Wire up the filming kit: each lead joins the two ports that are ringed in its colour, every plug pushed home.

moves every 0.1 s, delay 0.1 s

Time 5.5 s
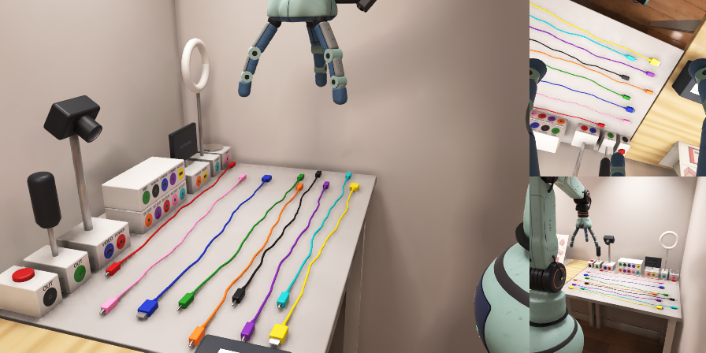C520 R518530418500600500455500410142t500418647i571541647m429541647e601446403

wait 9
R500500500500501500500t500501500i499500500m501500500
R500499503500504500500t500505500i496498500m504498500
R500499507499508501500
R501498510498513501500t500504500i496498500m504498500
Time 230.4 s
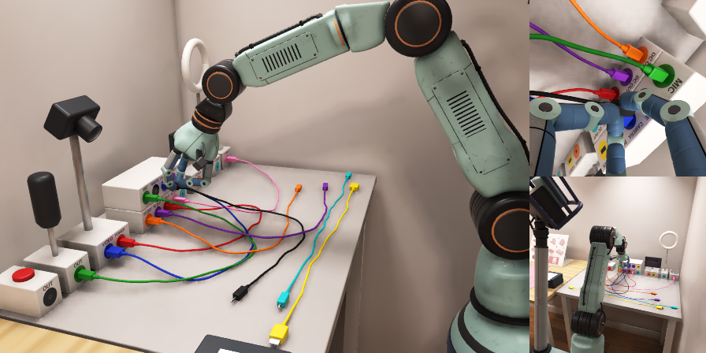C520 R457591479454588515417452526005t500493632i512504645m488504645e567511450

R498502499499500497500
R496505498498501494500
R495506498498501493500
R495506498498500494500
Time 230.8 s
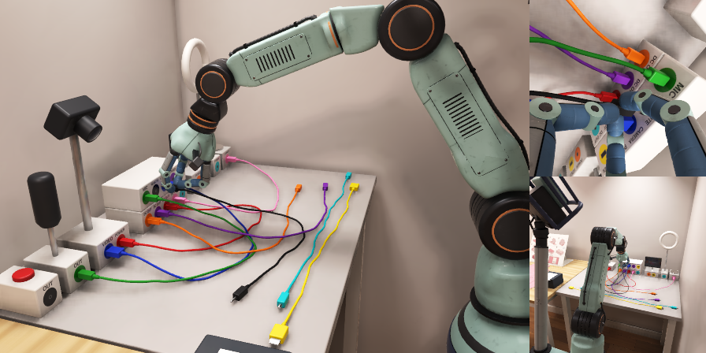C520 R456592479459590514414457528005t500493632i512504645m488504645e565512450

R495504499498500496500
R495503500
R495501501500500499500
R495500502
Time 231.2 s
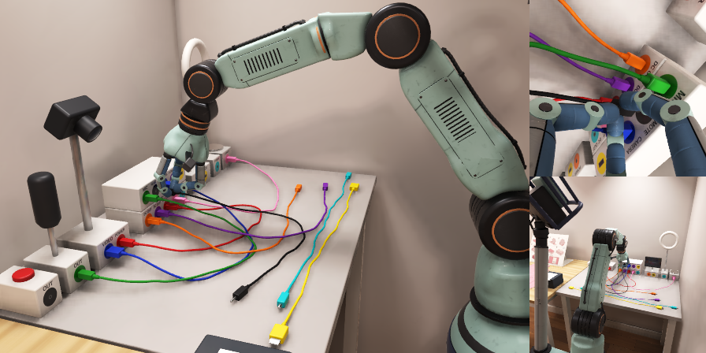C520 R454594478464592512412462529005t500493632i512504645m488504645e560515451

R495500502
R495500502
R494499502
R493499502
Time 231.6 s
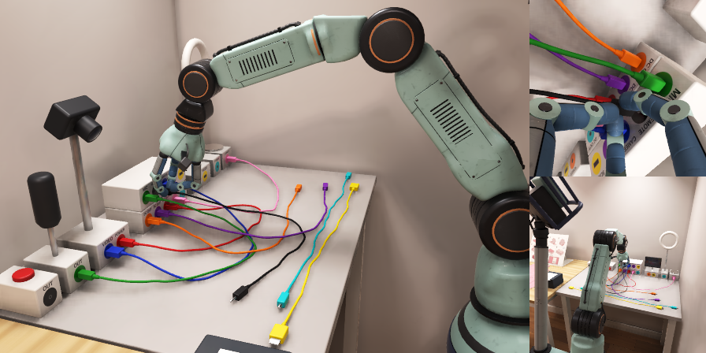C520 R452594479464593512412462529005t500492632i512503645m488503645e558517452

hold
hold
R498500501
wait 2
R495500501
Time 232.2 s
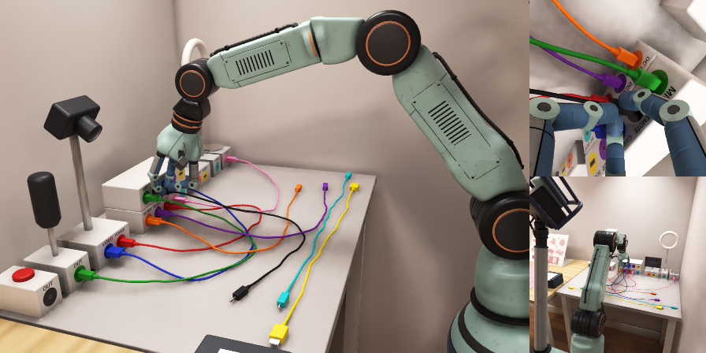C520 R451594479464593512412463529006t500492632i512503645m488503645e556518452

R493500502
R492500503
R492500503
R494499502
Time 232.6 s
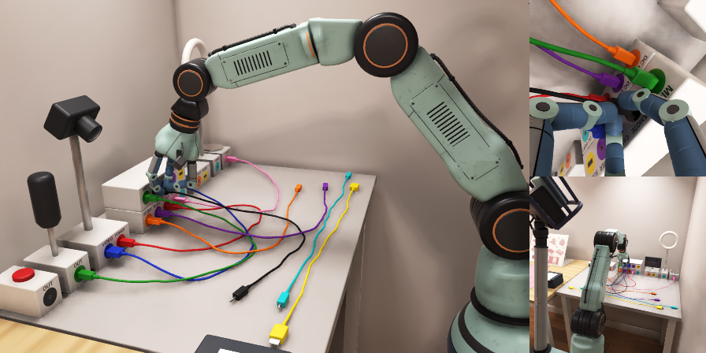C520 R450594480465593512412463529006t500491632i512502645m488502645e555519452

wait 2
R495499502
R494498502
hold
R495499502t500506498
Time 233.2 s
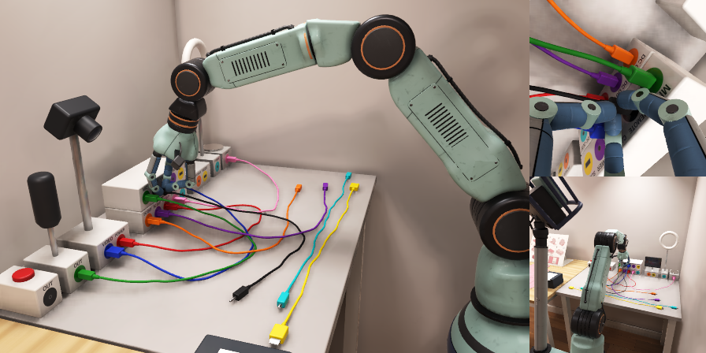C520 R449594480465593512412463529007t500489633i512501645m488501645e554520453

R497500501
R499500500
R501500500
R503500499
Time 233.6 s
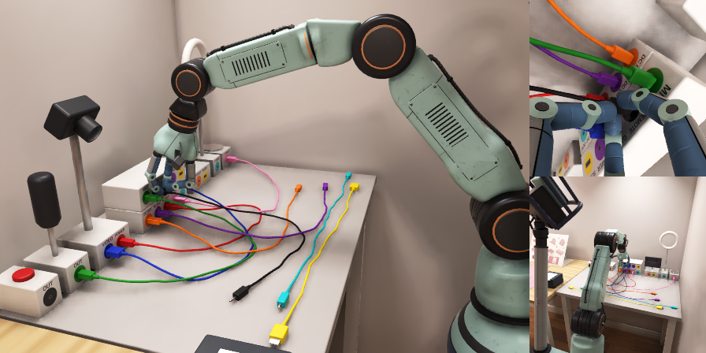C520 R450594480465593512412463529006t500490633i512501645m488501645e555519452

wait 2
Ri481493489
Rt500503499
Rt500499500i501501499m499501499
Rt500500499i510506499m490506499
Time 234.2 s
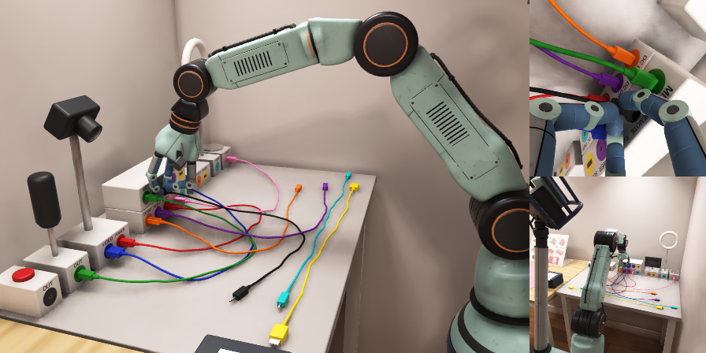C520 R450594480464593512412462529005t500492633i512503646m488503645e556518452

Rt500500499
Ri510506499m490506499
Rt500500501i500502501m499502501
Ri496500502m505500503
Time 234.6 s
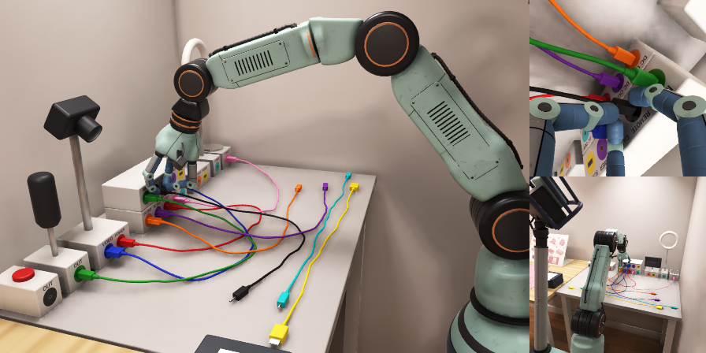C520 R450594480464593512412462528019t500492632i522509644m480508644e556518452

Ri494498501m512497501
Rm511497501
Ri497499500m504499500
Rm499500500
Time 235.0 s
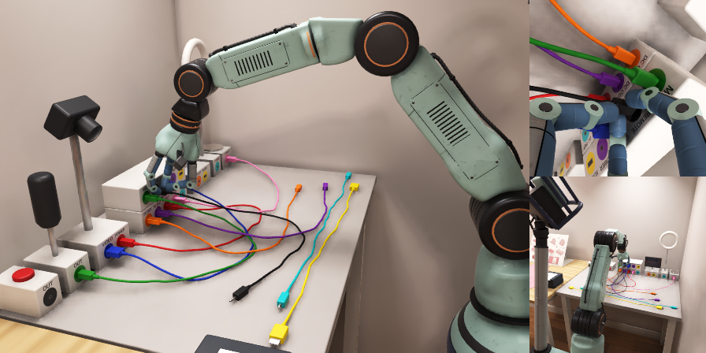C520 R450594480464593512412462529011t500492633i516508646m488507647e556518452

Rm496501499
Rm494501499
Rm494502499
R501499500i500501500m499501500
R505493499m502500501
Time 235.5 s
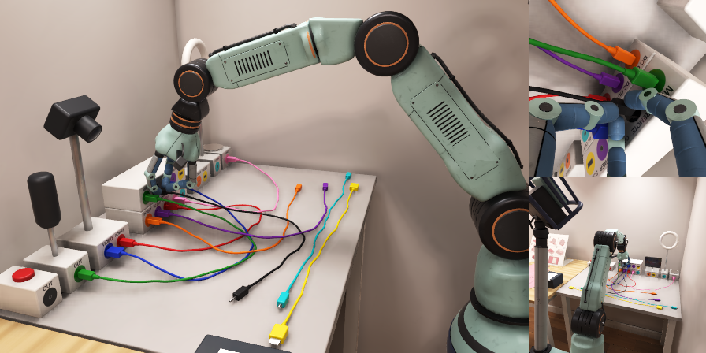C520 R450594480464593512412462529013t500492633i515507646m483508646e556518452

R510487497m503500501
R512484496
R511485496
R507490498m501500500
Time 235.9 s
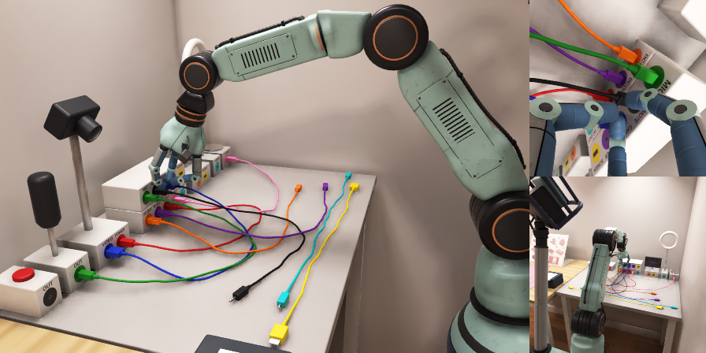C520 R454589479464593512412462528013t500492633i515508646m484509647e560515451

hold
hold
hold
R503500494500498500500t500488503i489494488m511494488
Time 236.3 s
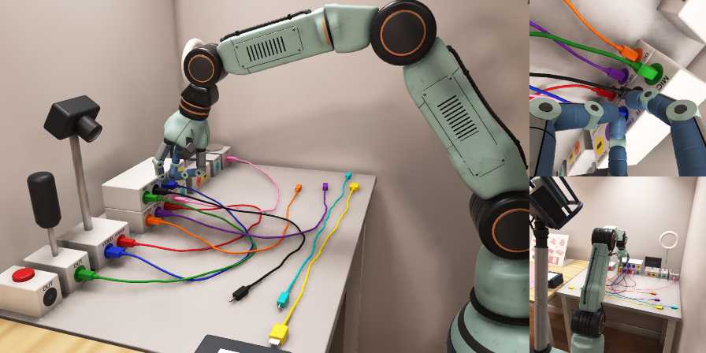C520 R456587478464593512412462528012t500492633i515508646m485509647e562514451

R507500489500494501500t500473503i488494486m512493486
R511499483500490501500i491495489m509495488
R514499479500488501500
R515498476500487502500
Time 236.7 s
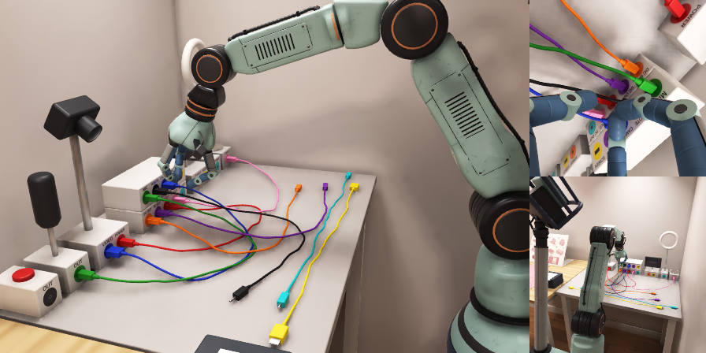C520 R459586472462592508410461519014t500468636i506502634m494502635e565512449

R516498476500487502500t500500497
R516499476500487502500t500504496
R515499477500487502500t500505497
R515500477500487501500t500504498
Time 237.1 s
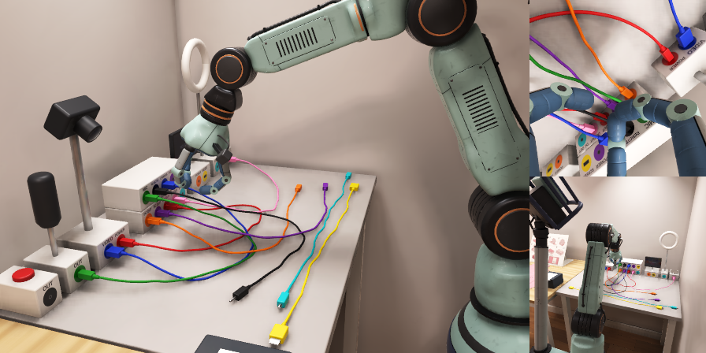C520 R466586462458591501409458501014t500468633i506502634m493502634e574507447

R515500476499486501500
R515500476499486502500
R515500477499487502500t500501500
R515501477499487501500t500499501
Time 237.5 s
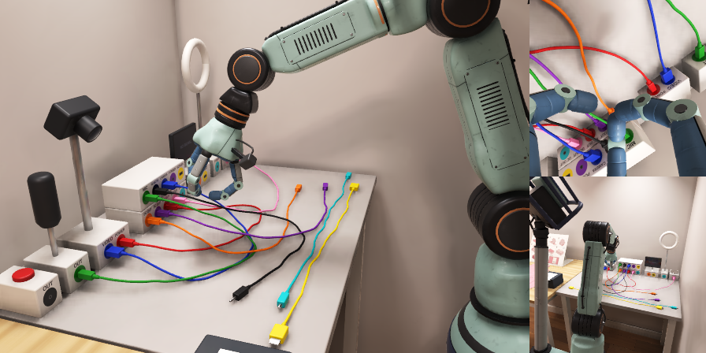C520 R472586451456589492412455483012t500471632i506502634m493502634e581504445

R515501476499486501500t500502500i491496492m510496492
R515501476499486502500t500500501i498500498m503500498
R515500476499487502500t500501500i499500499m502500499
R515500477499487501500
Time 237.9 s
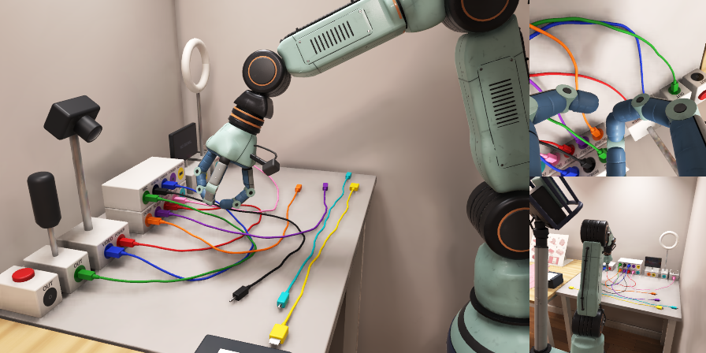C520 R479586441456588483419453467011t500471633i506501633m494501633e587502444

R515501477499487501500
R514505478499487501500
R513508479499486501500
R512512480498486501500t500499501i495498496m506498495
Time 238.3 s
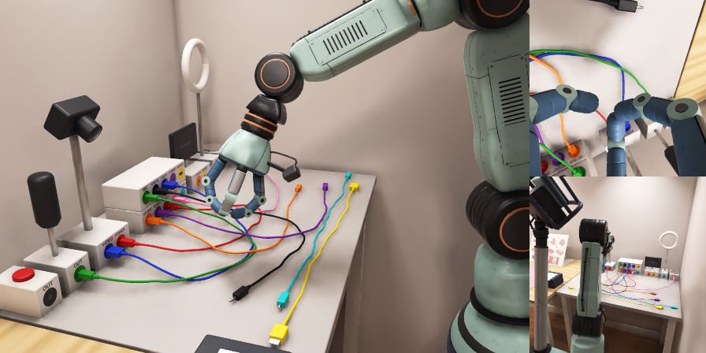C520 R485587431459587473427451452012t500472633i507502633m494502634e592500444

R511516482498487501500t500509496i484492485m516492484
R511518482498487501500t500518490i476488473m524487472
R511519482498487501500t500519488i475488470m526488469
R511519483498486501500t500501504i501507503m500507503
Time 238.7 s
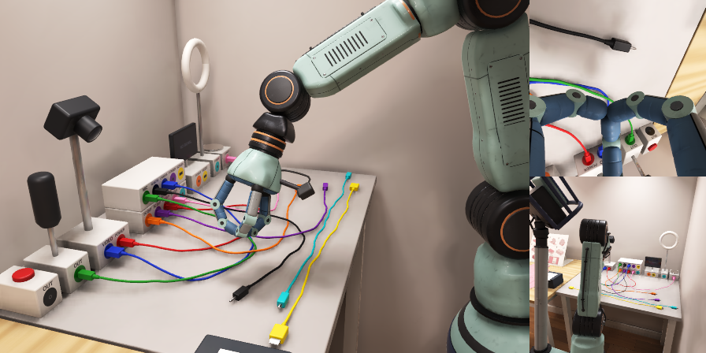C520 R490594422463586463439448440006t500481628i505495629m495495629e591501444

R510518484498487501500t500503504m499507503
R508514487499490501500t500503504m498507503
R505509491499494501500t500505501i500503501
R503505496499497500500t500505501
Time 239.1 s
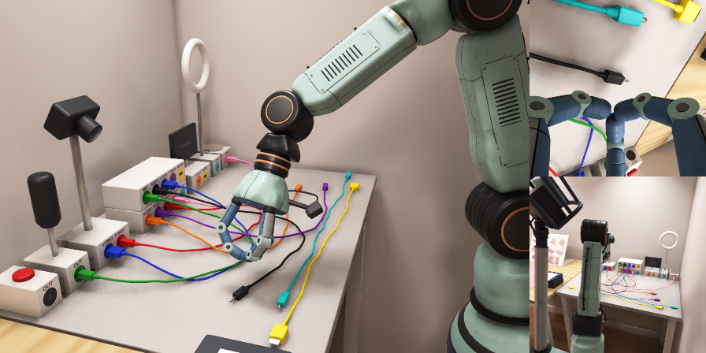C520 R494601416468584456451446431004t500485632i507501632m493501633e588501444

Rt500505500
Rt500505500m501500500
R500499500t500505500i499500500
Rt500505500i496498503m504499503
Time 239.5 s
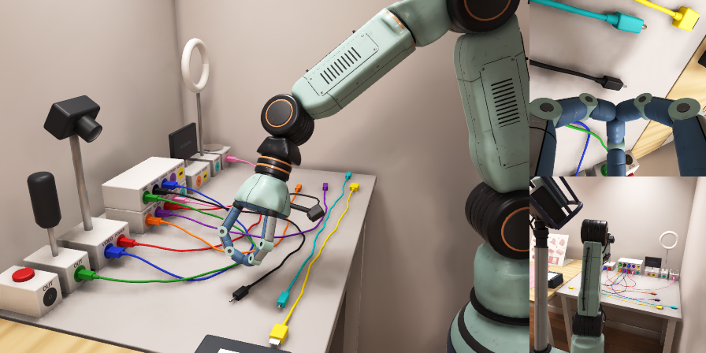C520 R495602415469584455452446431001t500490633i507502633m492502633e587502444

Ri502502505m498502505
Ri503502506m497502506
Rt500503498i505503506m495503506
Ri505503506m496503506
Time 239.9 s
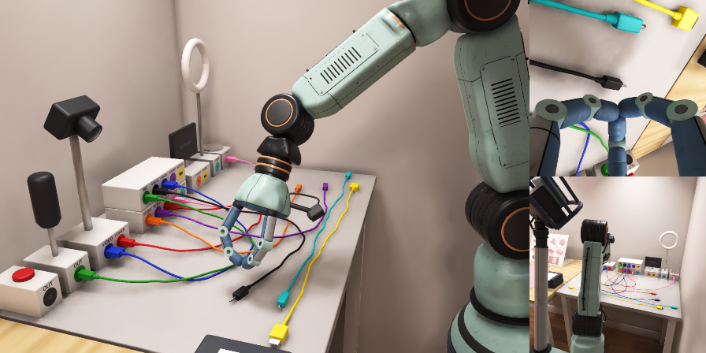C520 R495602415469584455452446431002t500493634i509505639m491505639e587502444

Ri505503505m496503505
Ri504503505m496503505
Rm498502503
hold
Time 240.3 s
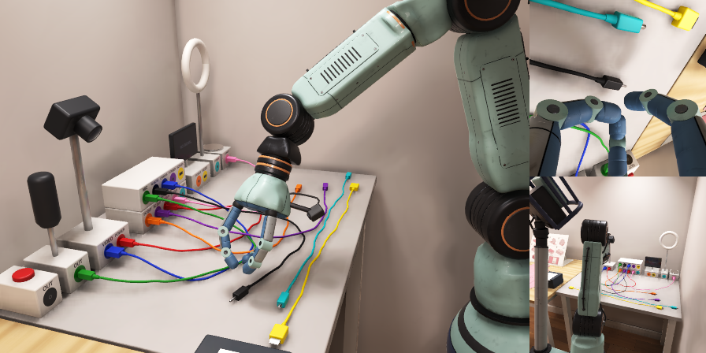C520 R495602415469584455452446431010t500495633i515508646m485508646e587502444

hold
hold
hold
R501507499
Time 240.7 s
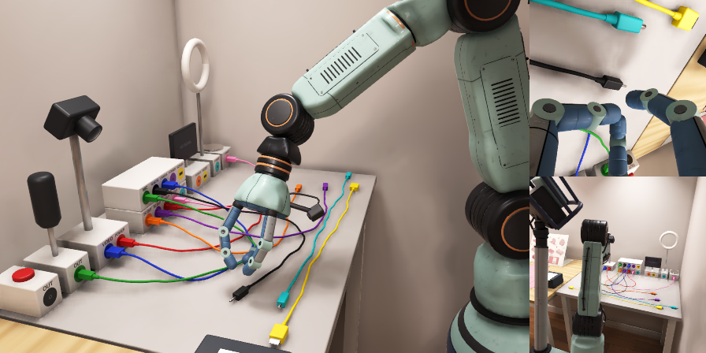C520 R495602415469584455452446431011t500495633i516509647m485509647e587502444

R502514499
R501521498500501500500
R501523498
R499518498
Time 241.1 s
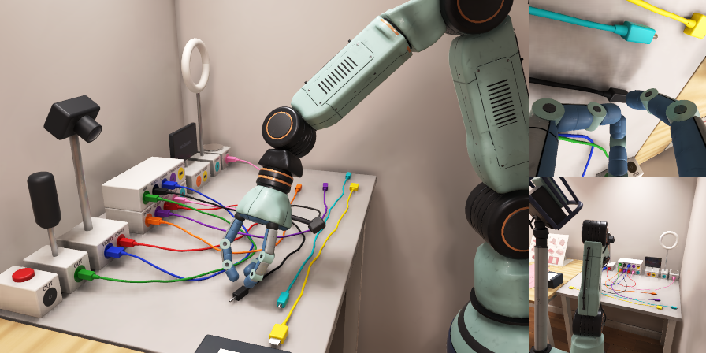C520 R496609415469584455452446431011t500495633i515509647m485509647e585502444

R498509498
R499503498
hold
hold
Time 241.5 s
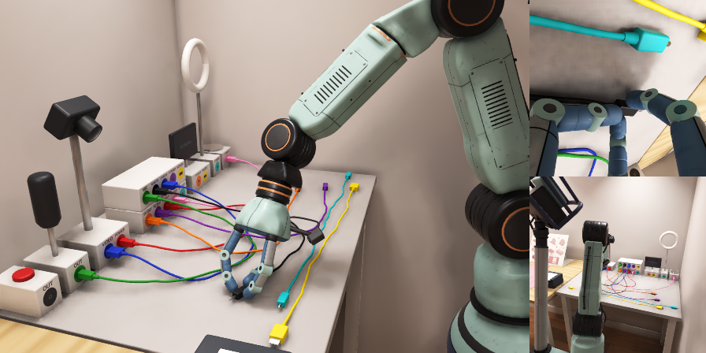C520 R495612414469584455452446431011t500496632i515509647m485509647e581503444

Ri491495500m508495500
Ri482490492m517490492
Ri481489489m519488489
Ri481489487m519489487
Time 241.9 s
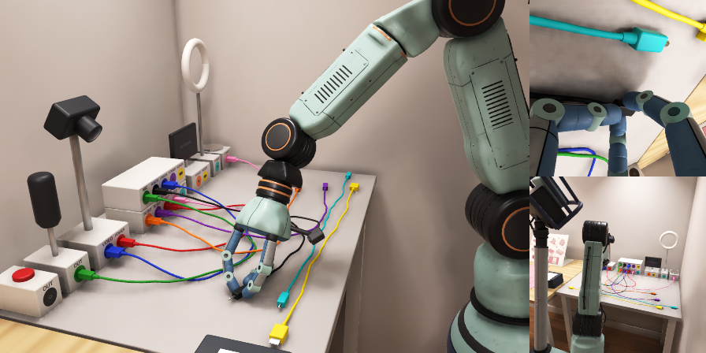C520 R495612414469584455452446432006t500495632i512507647m488507647e582503444

Ri482491488m518491488
Rm517492489
Ri482492489
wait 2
R502491502501502500500
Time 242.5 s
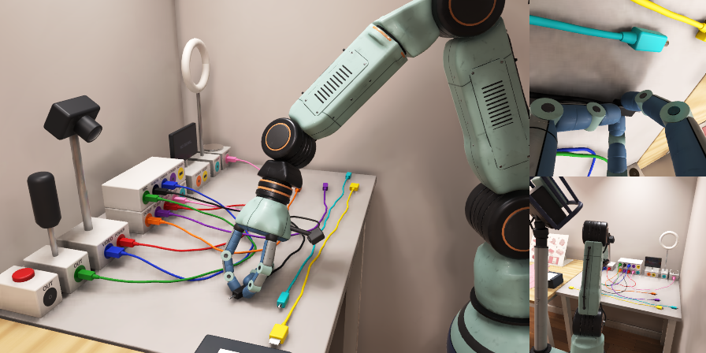C520 R495612414469584455452446432005t500494632i512506647m488506646e582503444

R502480504501504500500
R494475502500508500500
R483478498500513499500
R476483495501517499500
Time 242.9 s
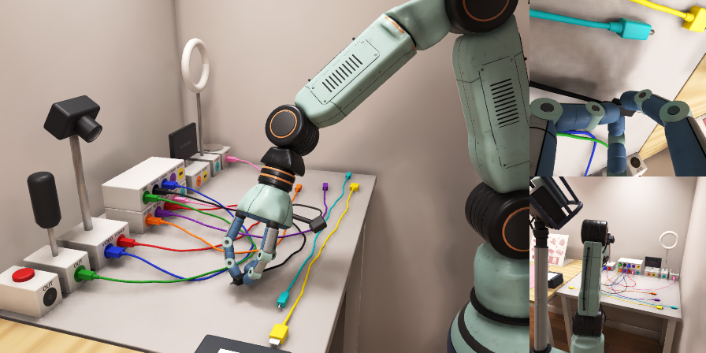C520 R495605415466584458447446435006t500493633i512505647m488505646e587502444

R474487493501518500500
R473490493501518500500
R472492493500519499500
R471494492500519499500
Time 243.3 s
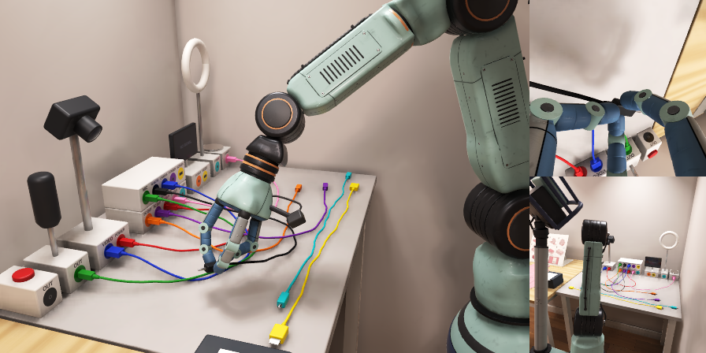C520 R483599413458585469431448449006t500493633i512505647m488505646e585502443

R470497492500520500500
R470499492500520500500
R471501492500519500500
R470502493501519500500
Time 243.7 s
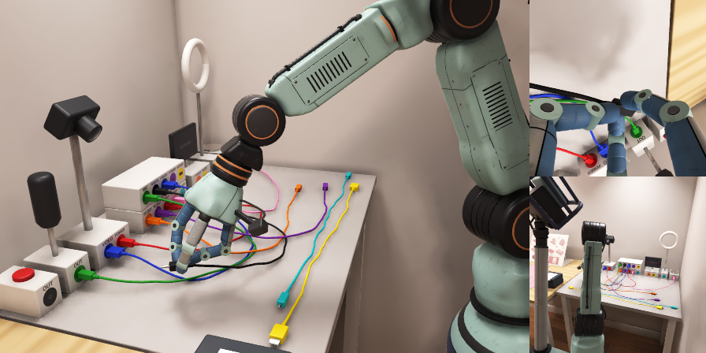C520 R470597409452586482419449471006t500493633i512505647m488505646e576505440

R470502493501519499500
R470502493500519499500
R470502493500519500500
R470503493500519500500
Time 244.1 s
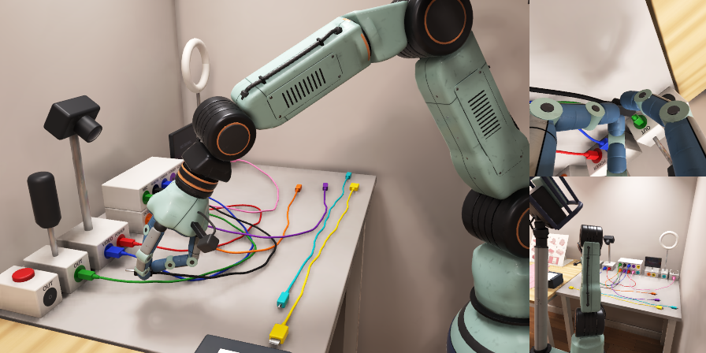C520 R457598406451587497413451494006t500493633i512505647m488505646e565511435

R469504492500519500500
R464506492500517500500
R460508491499515500500
R466508493500510500500
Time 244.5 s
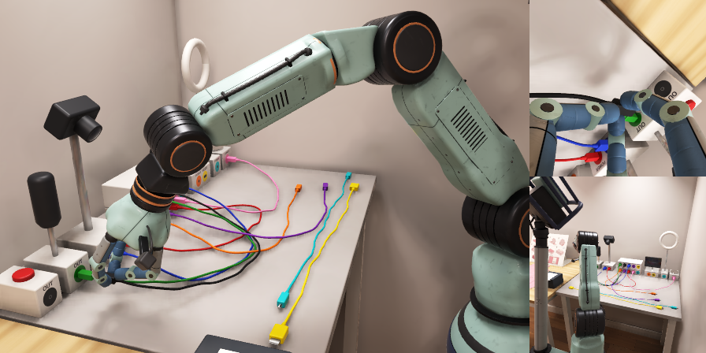C520 R443600404453587510414451517006t500493633i512505647m488505646e551521427

R476506496500506500500
R488502499
hold
R500500500
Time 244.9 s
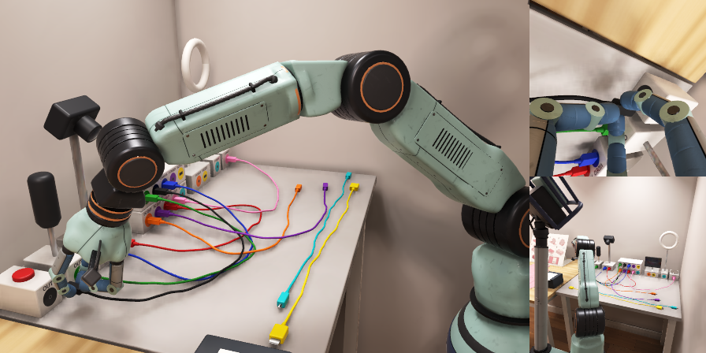C520 R433603402455588515416452527006t500493633i512505647m488505646e541532422

R500500500500500501500
hold
hold
R498504499499500497500
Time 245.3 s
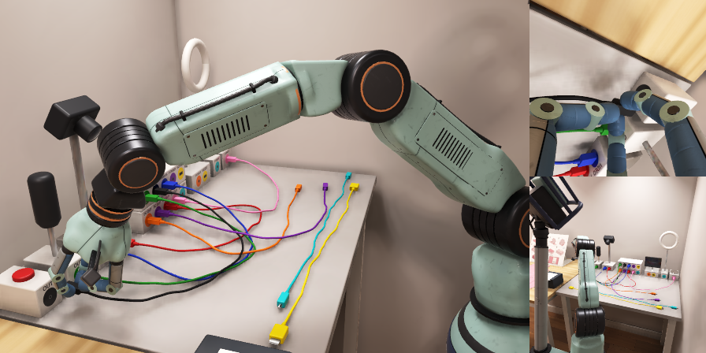C520 R433602402454588515417452527006t500493633i512505647m488505646e542532422

R496508498498500493500
R494510497498500492500
R494508497497500493500
R495506499498499495500
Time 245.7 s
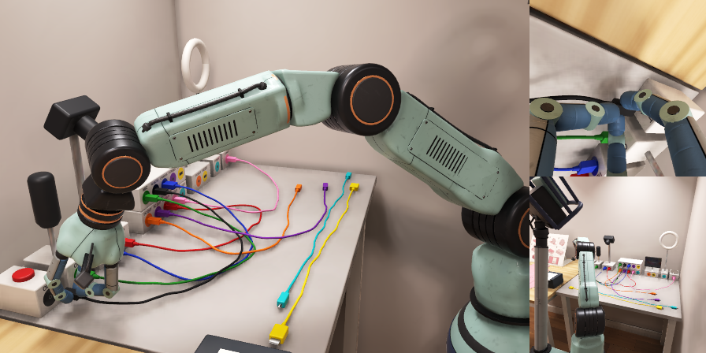C520 R431605401461591513413459528006t500493633i512505647m488505646e538537421

R495503501499499497500
R494501501
R494501502
R495500502
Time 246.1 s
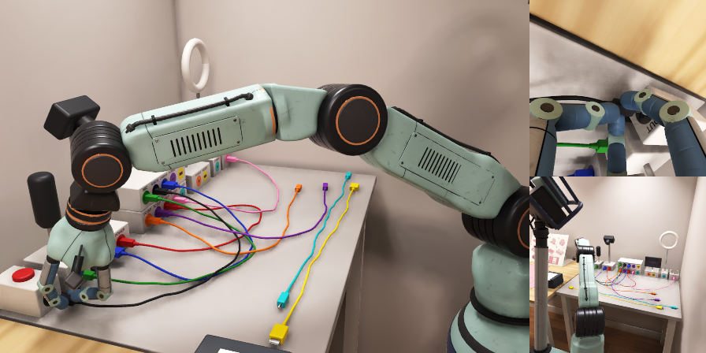C520 R429607401466593511411464528006t500493633i512505647m488505646e533543420

R495499501
R494500501
R493500502
R495500502
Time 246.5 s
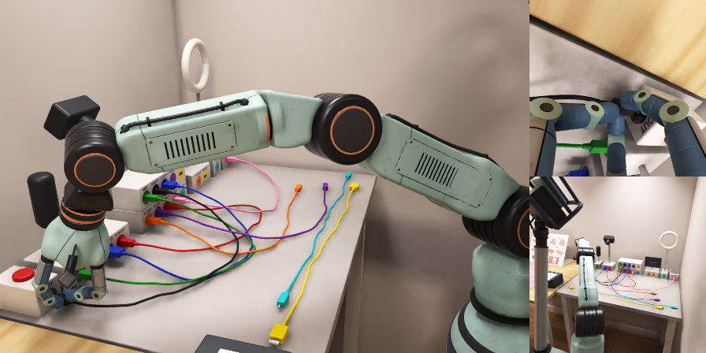C520 R427607401466593510411464528006t500493633i512504646m488504646e532547420

hold
hold
R495499502
R493498503
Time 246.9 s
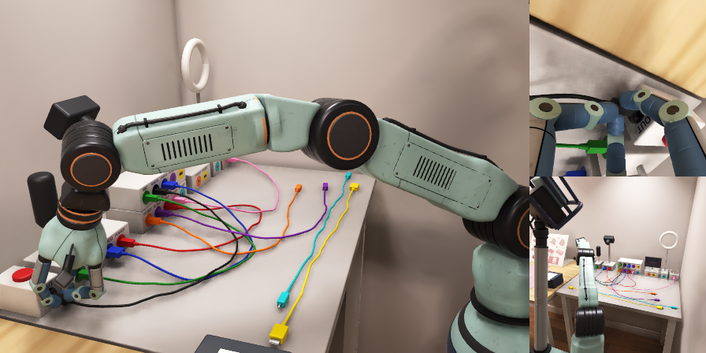C520 R426607401466593510411464528006t500492633i512504646m488504646e531548420

R492498503
R493498503t500504499i482495490m517495490
hold
hold
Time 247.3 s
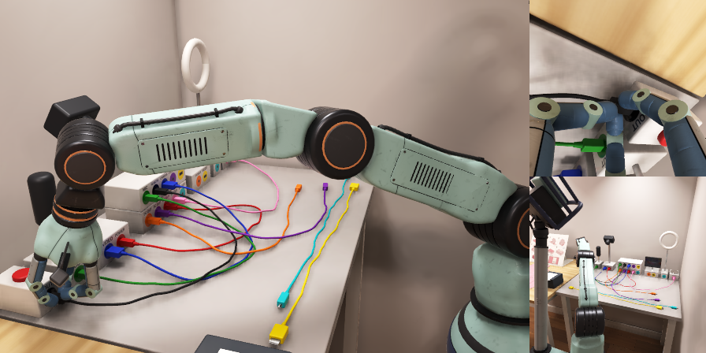C520 R425606402466594510411465528006t500491634i512502646m488502646e529552419

R496499502
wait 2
R494499502
R493498503
R493499503
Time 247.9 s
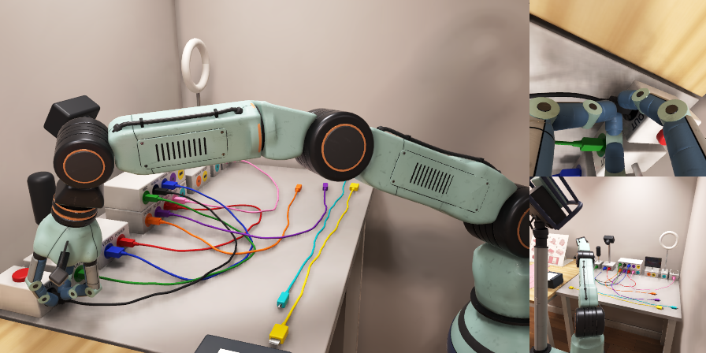C520 R424606402467594510411465528007t500490635i512501646m488502645e529553419

hold
R497502501
R500503500
R503504500
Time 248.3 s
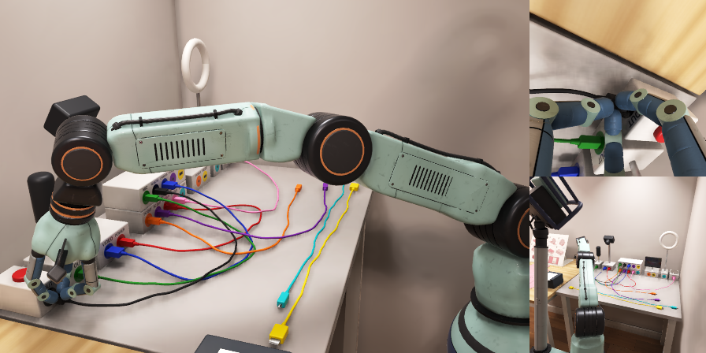C520 R424605402466594510411465528007t500487637i510500645m489500644e528553419

R504504499
R503504499t500506497i483496491m516496491
Rt500503498i483495490
R502503500m516494490
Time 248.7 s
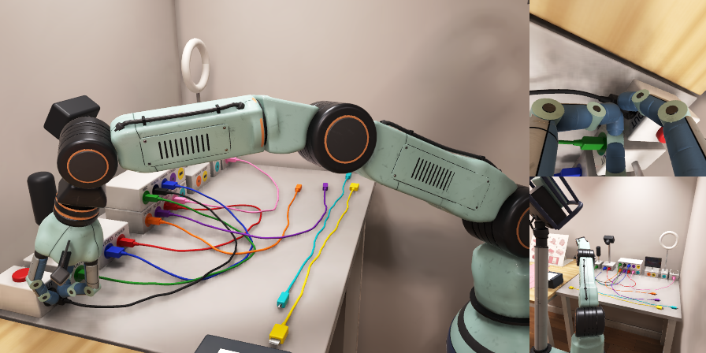C520 R425606402465593510411463528002t500495633i511503645m490503645e530549420

Ri483494490
Ri501502499m498502499
Ri510506499m490506499
hold
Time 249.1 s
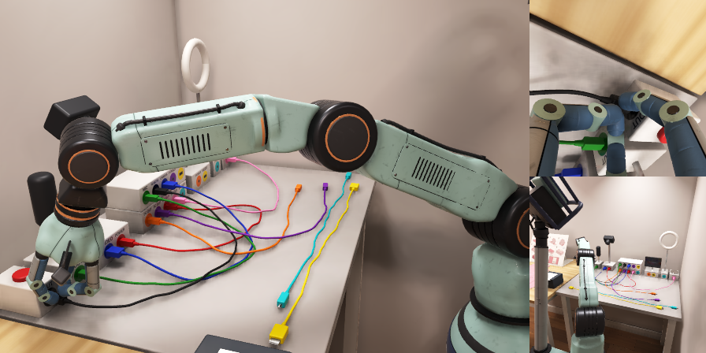C520 R425606402465593510411464528003t500495632i512504645m489504644e530549420

Ri511504498m489505498
Ri503502501m498502501
Ri497500502m503500503
Ri494500502m505499503
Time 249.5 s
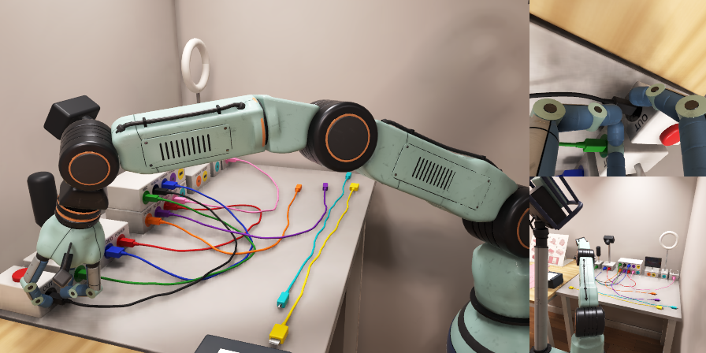C520 R425607402466593511411464528017t500496632i521509645m480510644e531549420

Ri495499501
Rm503499501
hold
Ri499500500
Rm501500500
